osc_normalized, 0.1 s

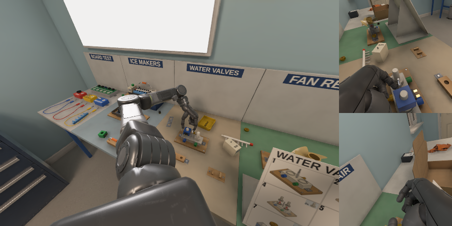R 607 57 333, 49 66 -57, 80 -60 0, 19, tips 17 23 106, 17 71 108, 6 43 74, -10 40 66, -21 39 59. L 272 514 83, -30 -31 -90, -72 70 0, 30, tips 15 -15 124, 15 -78 125, 6 -43 73, -10 -41 63, -22 -40 56. Base. Head 72 38. Camera 36 86 579, 22 75 -62, 95 -30 -4

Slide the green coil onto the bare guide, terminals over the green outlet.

[0.000, 0.000, 0.000, 0.000, 0.000, 0.000, 0.59, 0.000, 0.000, 0.000, 0.000, 0.000, 0.000, 0.000, 0.000, 0.000, 0.000, 0.000, 0.000, 0.000, 0.000, 0.000, 0.003, 0.012, 0.050, 0.000, 0.000, 0.000, 0.37, 0.000, 0.000, 0.000, 0.000, 0.000, 0.000, 0.000, -0.002, 0.009, 0.000, 0.000, 0.000, 0.000, 0.000, 0.000, 0.000, 0.000, 0.000, 0.000, 0.000]
